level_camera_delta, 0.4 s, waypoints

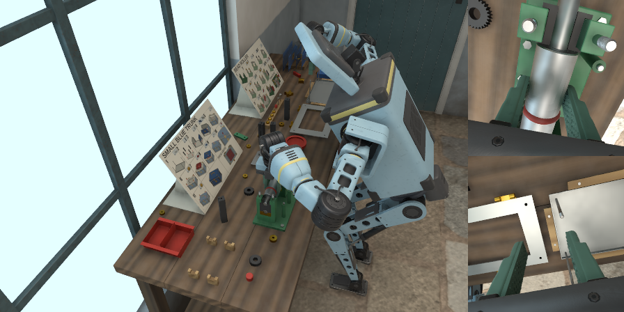R 339 879 1777, -1 100 0, 35 0 94, 46. L 75 973 1022, 0 100 0, 93 1 -38, 38. Base. Camera 1083, -4 62 78, 100 7 0

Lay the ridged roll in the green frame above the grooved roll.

R500500500 L500500500499500500515 B500500500
